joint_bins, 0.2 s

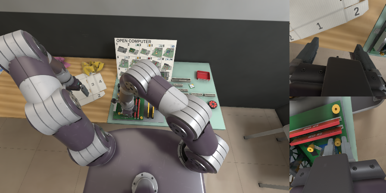R joints -52 42 26 94 0 18 147, 296 112 45, 0 -1 -100, -100 8 0, 21. L joints 37 26 26 97 0 31 -37, 369 426 152, 1 0 -100, 0 -100 0, 94. Torso joints 807. Base. Camera 8 6 809, 48 2 -88, 5 -100 0

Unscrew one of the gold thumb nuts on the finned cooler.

129 128 128 127 131 129 182 0 128 128 128 128 128 128 128 255 128 128 128 128
